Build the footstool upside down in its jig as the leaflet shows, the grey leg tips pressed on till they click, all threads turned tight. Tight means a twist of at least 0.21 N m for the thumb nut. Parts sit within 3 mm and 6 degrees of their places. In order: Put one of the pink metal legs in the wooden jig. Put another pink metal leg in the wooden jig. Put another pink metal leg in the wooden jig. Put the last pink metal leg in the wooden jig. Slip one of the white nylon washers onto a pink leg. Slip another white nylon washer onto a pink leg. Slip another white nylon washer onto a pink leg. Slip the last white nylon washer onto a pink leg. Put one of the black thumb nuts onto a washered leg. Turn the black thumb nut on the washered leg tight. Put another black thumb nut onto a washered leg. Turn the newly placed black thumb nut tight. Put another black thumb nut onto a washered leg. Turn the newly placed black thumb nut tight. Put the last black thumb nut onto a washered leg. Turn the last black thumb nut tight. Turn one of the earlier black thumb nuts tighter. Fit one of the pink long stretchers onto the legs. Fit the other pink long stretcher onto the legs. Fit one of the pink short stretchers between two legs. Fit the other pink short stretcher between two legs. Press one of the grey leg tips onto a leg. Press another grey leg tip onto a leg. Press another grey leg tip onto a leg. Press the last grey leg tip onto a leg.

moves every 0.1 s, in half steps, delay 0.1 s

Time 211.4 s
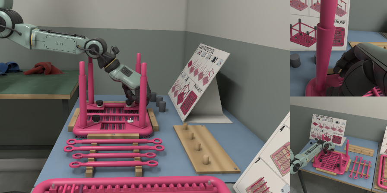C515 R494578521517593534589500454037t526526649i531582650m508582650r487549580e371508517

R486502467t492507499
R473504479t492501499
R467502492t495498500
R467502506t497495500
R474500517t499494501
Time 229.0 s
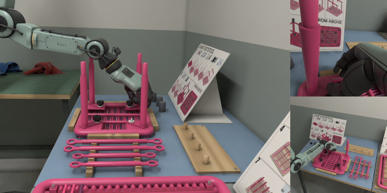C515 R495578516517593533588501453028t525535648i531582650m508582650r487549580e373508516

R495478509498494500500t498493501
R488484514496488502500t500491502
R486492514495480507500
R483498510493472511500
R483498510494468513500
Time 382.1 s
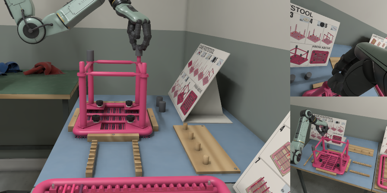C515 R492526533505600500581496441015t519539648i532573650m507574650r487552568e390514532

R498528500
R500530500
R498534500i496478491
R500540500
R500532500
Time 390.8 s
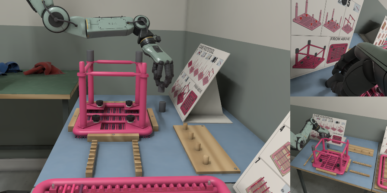C515 R517562541501600500565500424015t519540648i532574650m508575649r487552568e410503539

R487434415500510502500
R484438413498510502500
R478444408498510502500
R474448406500510500500
R474450406500512500500
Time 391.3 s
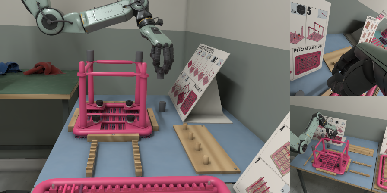C515 R513544517500600500557500418015t519540648i532574650m508575649r487552568e409505530

R474450406498512502500
R476446408498510502500
R478444412500510502500
R478440412500510500500t507536485i495480492
R478440414498510500500
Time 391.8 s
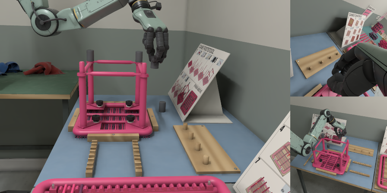C515 R506529492500600501549500413015t519540648i532574650m508575649r487552568e409506521

R473444418498510502500
R469452428500508502500
R467472448500506500500
R470490468498504500500
R481498487
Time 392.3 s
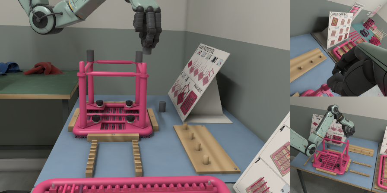C515 R499516471501600501542500409015t520540648i531574650m508575649r487552568e410504513

hold
hold
R502500500
R502500498500502500500
R500500500
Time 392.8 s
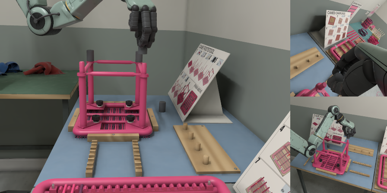C515 R497516470500600500541500409015t520540648i531574650m508575649r487552568e409504512

R500506502498500500500
R504522506496500498500
R505530508494500498500
R506528506494500498500
R504522504
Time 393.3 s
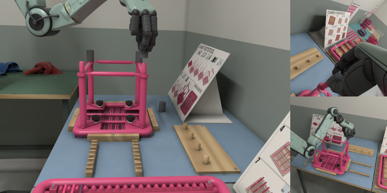C515 R497520470501600497540497408015t520540648i531574650m508575649r487552568e407506514

R502518502498500498500
R500518500
R498520500
R500522500
R500524500
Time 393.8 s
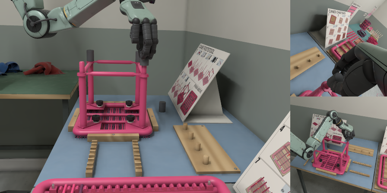C515 R498526471502600495540495409015t520540648i531574650m508575649r487552568e404507515

R500526500
R500530500
R500530500
R500538500
R500536500
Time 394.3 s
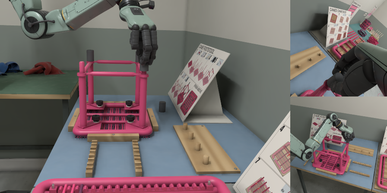C515 R498530471503600495540494409015t520540648i531574650m508575649r487552568e403508515

R500526500
Rt504537484i497481493
hold
hold
R500514500
R500506500
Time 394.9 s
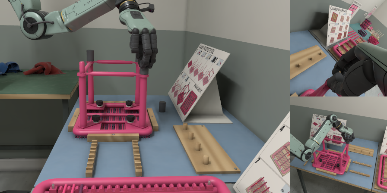C515 R498532471504600495540494409015t519540648i532574650m508575649r487552568e402509516

R500500500
R500496500
R500494500
hold
hold
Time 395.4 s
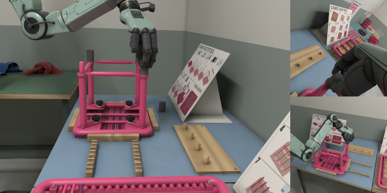C515 R498532471502600496540495408015t519540648i532574650m508575649r487552568e402509516

Rt502519494i498490497m499491497
Rt500501500i500499500m500499500
Rt500499500i500501500m500501500
hold
Rt500500499i500501499m500501499
hold
Rt500496499i500505499m500505499r500500501
Rt500491500i499508500m500509500r500498505
Rt501490500i498509500m500510500r500497508
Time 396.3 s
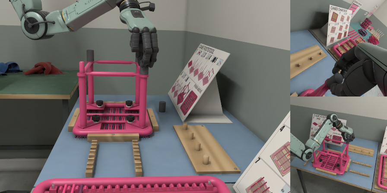C515 R498531471503600495540495409023t519536648i533577650m508578649r487552568e402508515

Rt501494501i499504501m500504501r500497508
Rt500499500i499500500m500499500r500499506
Rr500500504
Rt500501500
hold
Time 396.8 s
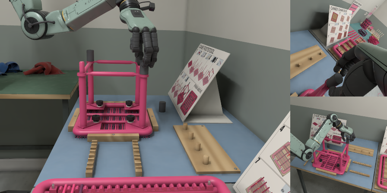C515 R498531471503600495540495409037t519528648i531584650m508585650r487549578e402508515

hold
R500484500
R500468502t500498500i500502500m500501500
R505466512
R510472529r500500501
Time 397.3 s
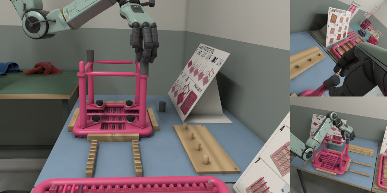C515 R498527471503600495540495409038t519527648i531585650m508585650r487549579e403508515

R518478555502500502500m500501500
R525488580504500504500
R528502590
R530514592504500502500
R528528590
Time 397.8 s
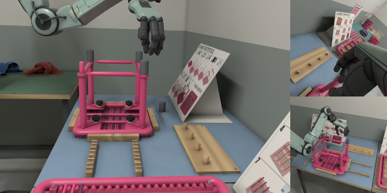C515 R504524490501600497540497408040t519526648i531586650m508586650r487549580e409505521

R526536588504500502500
R526536588
R528532590
R528528590502500500500
R527526586
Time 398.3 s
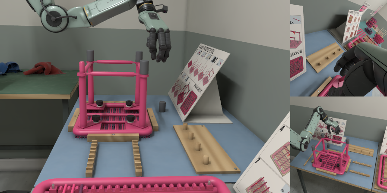C515 R511533515499600499540499408040t519526648i531586650m508586650r487549580e413502531

R519542571
R517564553
R512584537
R506594524502498498500
R503598514
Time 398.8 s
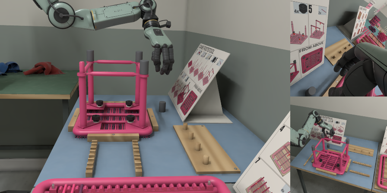C515 R516550531499600499540500408040t519526648i531586650m508586650r487549580e417499538

R502594506
R502580502
R502560500
R500538500
R498522500
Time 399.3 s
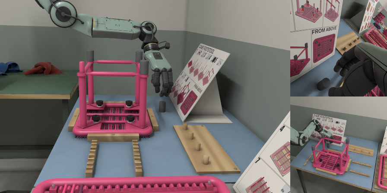C515 R516571533499600500540500408040t519526648i531586650m508586650r487549580e418498539

hold
R500502498
hold
hold
R506512504
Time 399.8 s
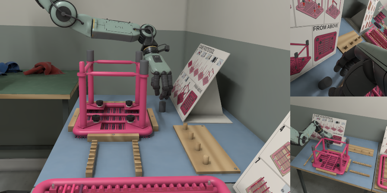C515 R516573533500600500540500408040t519526648i531586650m508586650r487549580e418498539

R512526507500500498500
R512530507
R506532504
R504530502
R500526500
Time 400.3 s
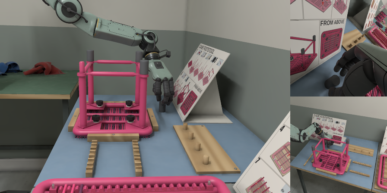C515 R518581534500600500540500408040t519526648i531586650m508586650r487549580e423494541

R500514500
hold
hold
Rt500501500i500499500m500499500
Rt500505500i500495500m500495500
hold
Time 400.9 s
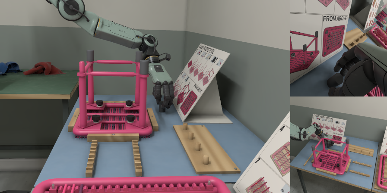C515 R518583534500600500540500408039t519527648i531585650m508585650r487549580e425492542

Ri500495500m500495500
Rt500503500i500495500m500495500
Rt500503500i500495500
Rt500503500i500495500m500495500
Rt500504500i500495500m500495500
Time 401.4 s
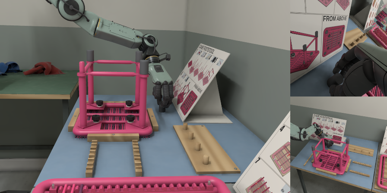C515 R518583534500600500540500408025t520533648i531577650m508578650r487549580e425492542

Rt500504500i500495500m500495500
Rt500499500i500495500m501500500
Rt500507499i499497499m500497499r500500499
Rt502522493i498491496m499491495r500500497
Rt504535487i497486494m499485493r500500496
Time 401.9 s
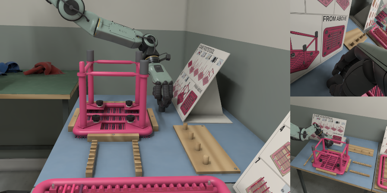C515 R518583534500600500540500408020t519534649i531573650m508574650r487549580e425492542

Rt503527491i498488496m499488495
Ri498487496m500487495r500500497
Rm499487495r500500497
Rr500500497
Rr500500497
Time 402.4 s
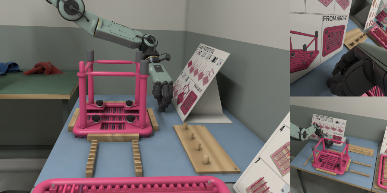C515 R518583534500600500540500408017t520536648i530573650m508574650r487549574e425492542

Rr500501497
R500496498
R500478498r500501497
R498458498
R496440498t503528490i498486495m500486494r500501497
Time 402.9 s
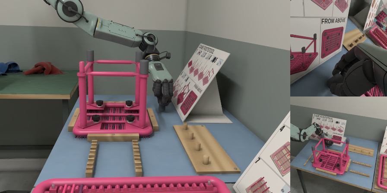C515 R518580534501600500540500408017t520536648i530572650m508574650r487550570e424493541

R492430493t503531488i498485494m500485493
R491422489500498500500t504536485i497482493m499482492r500502499
R487416485i497482493
R481414481500500500500
R474410474
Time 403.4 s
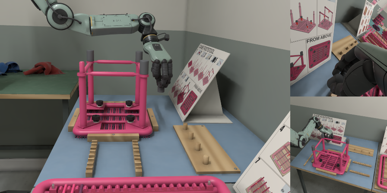C515 R516559531501600500541500409016t519537648i530572650m507574650r487552568e415500538

R466410466500498500500
R461414457500498500500
R455418453500498500500
R447424446500498500500
R442434440500498500500
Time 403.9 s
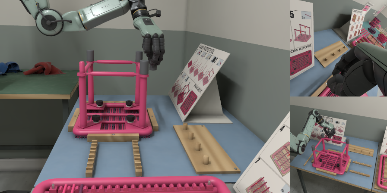C515 R505535520503600501543499410016t519537648i530572650m507574650r487552568e407506533

R436446436500498500500
R432456433500498500500
R428470429500496500500
R427482427500494500500
R425492425500494500500
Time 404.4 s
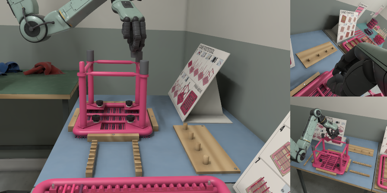C515 R487523502505600502546499411016t519537648i530572650m507574650r487552568e396512526

R423498425500494500500
R423500425500494502500
R425496427498494504500
R429490427498494506500
R431484427498494506500
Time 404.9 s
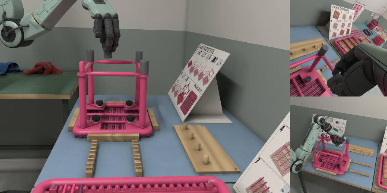C515 R466522481504600502551500414016t519537648i530572650m507574650r487552568e379517520

R432480431496494506500
R436478440496496504500
R449480455498498504500
R466486472500498502500
R487494487t503535485m500482491
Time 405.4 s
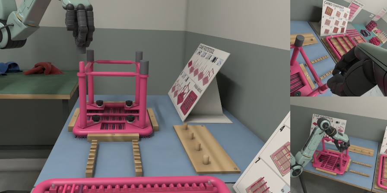C515 R450516465501600501555500417016t519537648i530572650m507574650r487552568e373518517

R496498498498500502500
hold
hold
R506512504498500500500
R509524509496500498500
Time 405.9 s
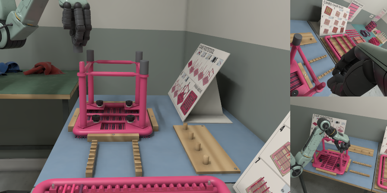C515 R449516464500600500556500417016t519537648i530572650m508574650r487552568e373518516

R509528509
R507526509498500498500
R506520506
R502514502498500500500
R500514500
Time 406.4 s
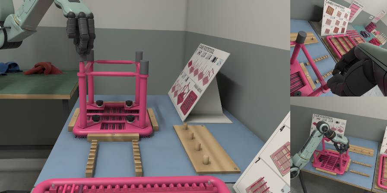C515 R451523466501600498556497417016t519537648i530572650m508574650r487552568e368519519

R500516500
R500518500
R500520500
R498522500
R498524500
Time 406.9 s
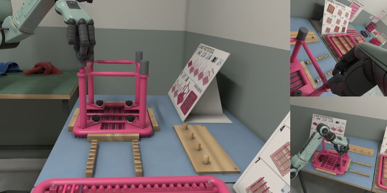C515 R451527466501600497556497417016t518537648i530572650m508574650r487552568e366519521

R500526500
R500528502
R500534500
R500534500
R500526500
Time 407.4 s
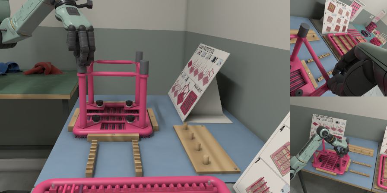C515 R451532466502600497556496417016t518537648i530572649m508574649r487552568e363519522

Rt506536485m499482492
hold
hold
R500514500
R500506500
R500500500
